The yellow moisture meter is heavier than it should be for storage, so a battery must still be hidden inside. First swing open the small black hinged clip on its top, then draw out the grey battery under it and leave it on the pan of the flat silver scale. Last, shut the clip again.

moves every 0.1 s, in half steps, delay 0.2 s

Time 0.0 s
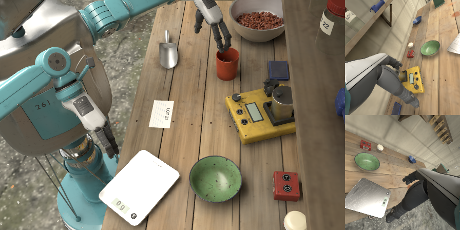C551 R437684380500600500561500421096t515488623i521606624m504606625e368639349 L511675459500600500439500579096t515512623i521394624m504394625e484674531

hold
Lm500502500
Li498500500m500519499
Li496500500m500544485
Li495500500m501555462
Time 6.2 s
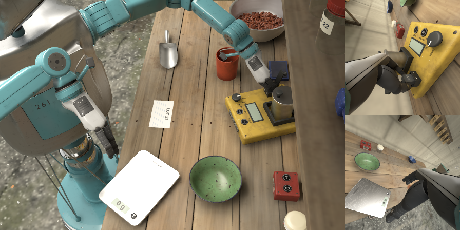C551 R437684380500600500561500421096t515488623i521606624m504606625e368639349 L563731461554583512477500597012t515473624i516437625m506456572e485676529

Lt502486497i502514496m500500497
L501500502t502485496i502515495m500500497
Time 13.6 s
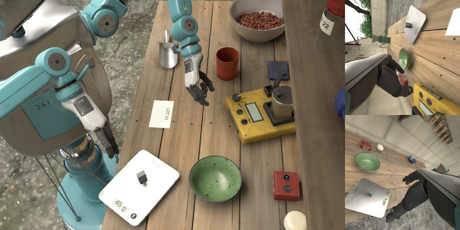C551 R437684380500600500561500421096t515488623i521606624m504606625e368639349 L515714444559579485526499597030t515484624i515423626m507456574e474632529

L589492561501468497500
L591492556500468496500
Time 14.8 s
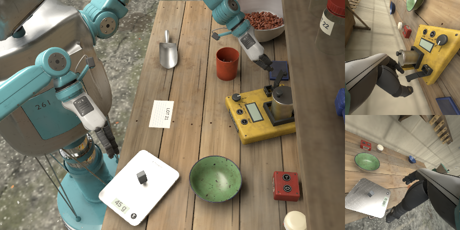C551 R437684380500600500561500421096t515488623i521606624m504606625e368639349 L559711468562577515477500597030t515484624i515423626m507456574e479632522

L524506505
L548512509
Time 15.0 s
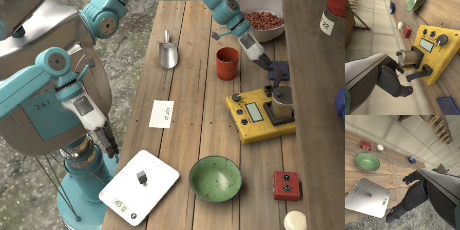C551 R437684380500600500561500421096t515488623i521606624m504606625e368639349 L559711468562577515477500597030t515484624i515423626m507456574e479632522

L559516515
L559516515
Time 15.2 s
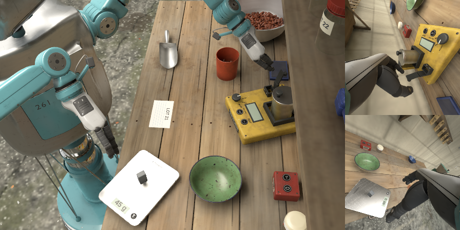C551 R437684380500600500561500421096t515488623i521606624m504606625e368639349 L562711469562577515477500597030t515484624i515423626m507456574e482632519

L554520513
L549528511
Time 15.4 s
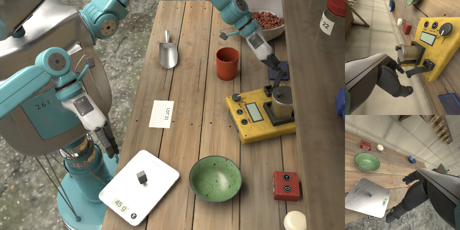C551 R437684380500600500561500421096t515488623i521606624m504606625e368639349 L569713471562577515477499597030t515484624i515423626m507456574e485634515

L535536509
L515536504
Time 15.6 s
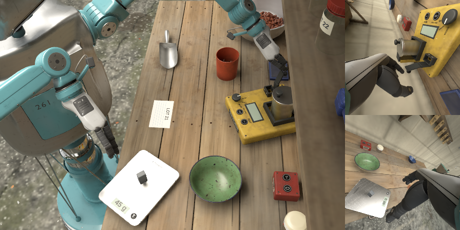C551 R437684380500600500561500421096t515488623i521606624m504606625e368639349 L576716472562577515477499597030t515484624i515423626m507456574e489637512

L493518499
L476500495
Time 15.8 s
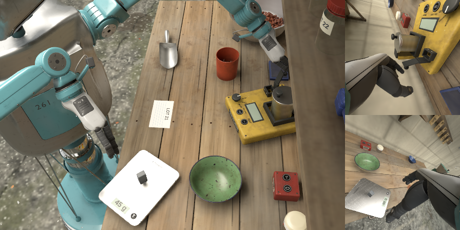C551 R437684380500600500561500421096t515488623i521606624m504606625e368639349 L578721473562577515477499597030t515484624i515423626m507456574e490641512

L463486490
L456480491
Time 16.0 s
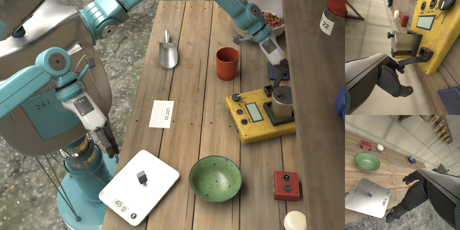C551 R437684380500600500561500421096t515488623i521606624m504606625e368639349 L577721472563577515477500597030t515484624i515422626m507456574e489641514

L454484490
L454492490
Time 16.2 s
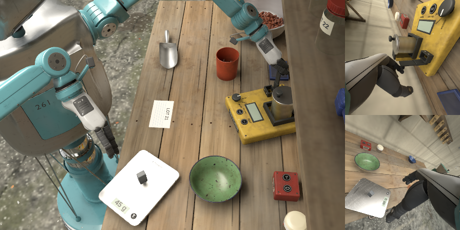C551 R437684380500600500561500421096t515488623i521606624m504606625e368639349 L571718471563577515477500597030t515484624i515422626m507456574e487639517

L456502491
L461510491i500501499
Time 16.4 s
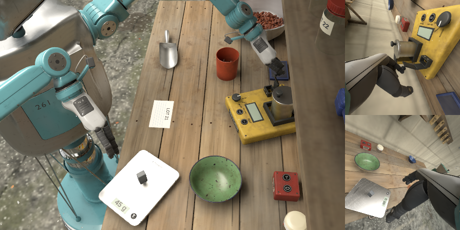C551 R437684380500600500561500421096t515488623i521606624m504606625e368639349 L568717470563577515477500597030t515484624i515422626m507456574e484638521

L468516492
L475518494
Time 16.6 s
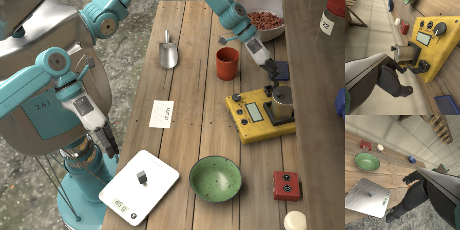C551 R437684380500600500561500421096t515488623i521606624m504606625e368639349 L563718469563577515477500597030t515484624i515422626m507456574e483640524

L483514497
L490512498
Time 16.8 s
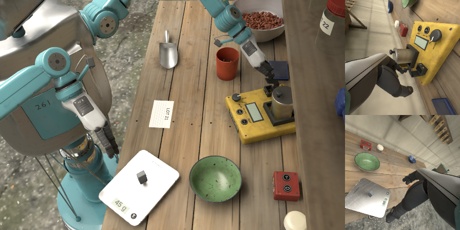C551 R437684380500600500561500421096t515488623i521606624m504606625e368639349 L560720469563577515477500597029t515484624i515423625m507456574e482642526

L495506498
hold
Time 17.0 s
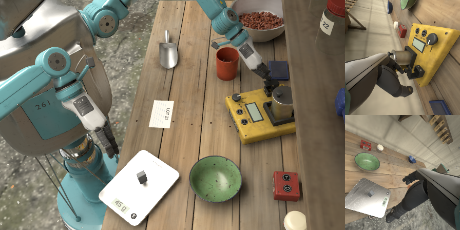C551 R437684380500600500561500421096t515488623i521606624m504606625e368639349 L558721468563577515477500597029t515484624i515423625m507456574e482643527

Li500499501
hold
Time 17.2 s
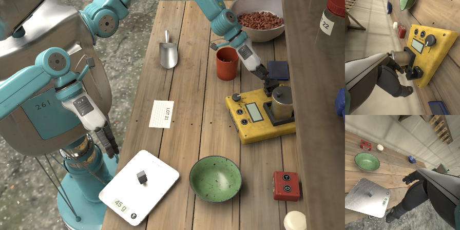C551 R437684380500600500561500421096t515488623i521606624m504606625e368639349 L558722468562577515477500597030t515484624i515423625m507456574e482643527

L500498500t500503500i500496500
L489490500t500508500i500491500
L478478501t500508500i500492500
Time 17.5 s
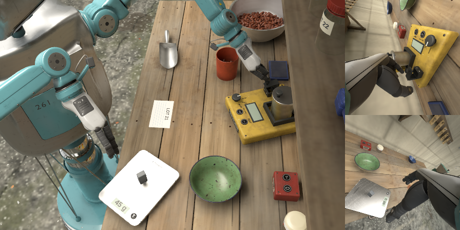C551 R437684380500600500561500421096t515488623i521606624m504606625e368639349 L557721468562577515477500597032t515486624i515420625m507456574e482643527

L465462500
L453452499
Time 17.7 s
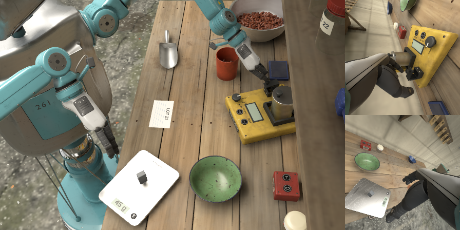C551 R437684380500600500561500421096t515488623i521606624m504606625e368639349 L556719468563577515477500597040t515490624i515415625m507456574e480641528

L447446500
L447446500
